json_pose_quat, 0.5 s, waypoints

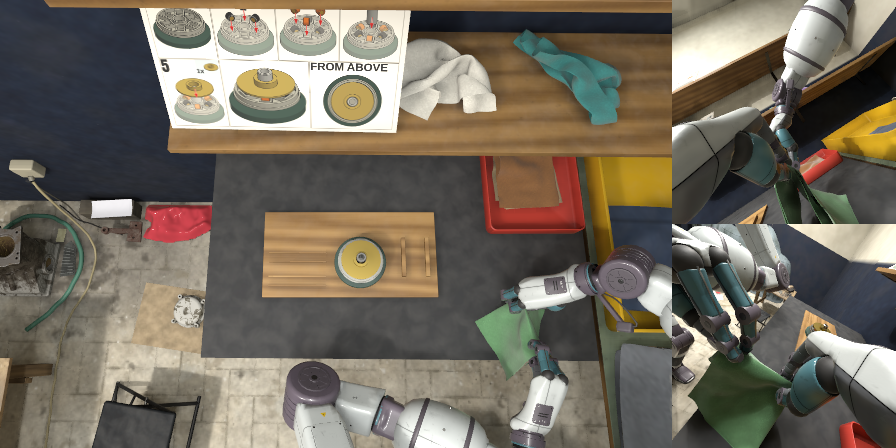R 639 -22 103, -11 -2 -99, -18 98 0, 1, tips 22 50 152, 30 70 153, 6 71 154. L 539 -48 149, 79 -2 -62, -62 2 -79, 0, tips 18 -48 154, 27 -64 155, 6 -64 154. Base. Camera 458 383 1209, 25 5 -97, 19 -98 0
{"right": {"position": [0.639, -0.022, 0.103], "rotation": [0.054, 0.088, -0.995, 0.005], "gripper": 0.001, "thumb": [0.022, 0.050, 0.152], "index": [0.030, 0.070, 0.153], "middle": [0.006, 0.071, 0.154]}, "left": {"position": [0.539, -0.048, 0.149], "rotation": [0.307, -0.626, 0.645, -0.313], "gripper": 0.000, "thumb": [0.018, -0.048, 0.154], "index": [0.027, -0.064, 0.155], "middle": [0.006, -0.064, 0.154]}, "base": [0.000, 0.000, 0.000]}

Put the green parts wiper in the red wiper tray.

{"right": {"position": [0.685, -0.044, 0.161], "rotation": [0.002, -0.013, -1.000, -0.002], "gripper": 0.000, "thumb": [0.022, 0.053, 0.150], "index": [0.030, 0.068, 0.152], "middle": [0.006, 0.070, 0.153]}, "left": {"position": [0.578, -0.050, 0.195], "rotation": [0.272, -0.576, 0.696, -0.330], "thumb": [0.024, -0.075, 0.145], "index": [0.028, -0.046, 0.149], "middle": [0.007, -0.057, 0.151]}}
